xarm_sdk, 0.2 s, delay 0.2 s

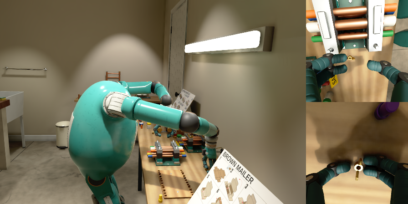R 518 -237 -1, 0 0 -100, 0 -100 0, 22, tips 0 -20 129, 12 19 130, -12 19 130. L 334 18 122, -2 -1 -100, -96 27 2, 36, tips 0 27 130, 12 -26 131, -12 -26 131. Base. Camera -98 -1307 607, 25 95 -19, 97 -25 3
right.set_servo_cartesian([518.2, -236.9, -1.0, -179.8, 0.2, -0.1])
right.set_gripper_position(148)
right.move_thumb(0.0, -20.2, 129.1)
right.move_index(11.5, 18.9, 130.1)
right.move_middle(-11.5, 18.8, 130.2)
left.set_servo_cartesian([333.9, 17.9, 121.9, 179.1, -1.1, -105.7])
left.set_gripper_position(240)
left.move_thumb(0.0, 27.1, 129.5)
left.move_index(11.5, -25.8, 130.7)
left.move_middle(-11.5, -25.6, 130.7)
base.move(0.0, 0.0, 0.0)

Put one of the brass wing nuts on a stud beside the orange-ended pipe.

right.set_servo_cartesian([518.3, -236.7, -0.8, -179.7, 0.1, 0.0])
right.set_gripper_position(145)
right.move_thumb(0.0, -19.4, 128.7)
right.move_index(11.5, 18.5, 130.4)
right.move_middle(-11.5, 18.5, 130.4)
left.set_servo_cartesian([376.1, 73.4, 50.6, 179.6, 0.0, -117.5])
left.set_gripper_position(243)
left.move_thumb(0.0, 26.9, 129.5)
left.move_middle(-11.5, -25.3, 130.5)
base.move(-0.1, -0.1, 0.0)
